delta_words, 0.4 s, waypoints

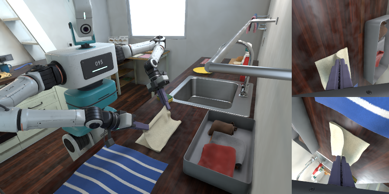R -30 454 620, 65 57 50, -76 47 46, 2. L 88 464 802, 30 78 -55, 70 -57 -43, 2. Base. Camera 1444, -3 44 90, 100 6 0

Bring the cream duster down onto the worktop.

R left 15 down 16 tipaway 0 close 2 L left 13 down 16 away 3 tipaway 0 close 2 B500500500
